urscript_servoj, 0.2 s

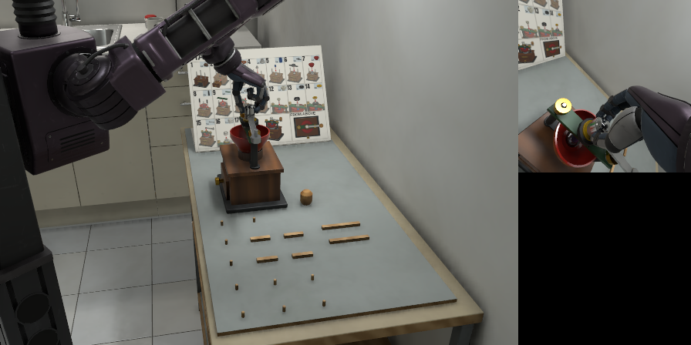R joints 125 24 -127 121 75 -75 124, 474 -86 239, -1 0 -100, 87 -49 -1, 19, tips 13 22 104, 21 54 105, 5 54 105, -8 33 50, -17 34 45. Torso joints 684. Base. Camera -318 -889 656, 63 62 -46, 70 -72 0
servoj([2.1804, 0.4219, -2.2149, 2.1087, 1.3019, -1.3151, 2.1678])
rq_move(194)
set_thumb([0.013, 0.022, 0.104])
set_index([0.021, 0.054, 0.105])
set_middle([0.005, 0.054, 0.105])
set_ring([-0.008, 0.033, 0.050])
set_little([-0.017, 0.034, 0.045])
set_torso([0.684])
set_base([0.000, 0.000, 0.0000])

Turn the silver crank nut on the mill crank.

servoj([2.2440, 0.2868, -2.3066, 2.0247, 1.4871, -1.3154, 2.3535])
rq_move(240)
set_thumb([0.015, 0.037, 0.099])
set_index([0.019, 0.045, 0.103])
set_middle([0.005, 0.046, 0.102])
set_ring([-0.008, 0.033, 0.049])
set_little([-0.018, 0.033, 0.044])
set_base([0.000, 0.000, 0.0001])
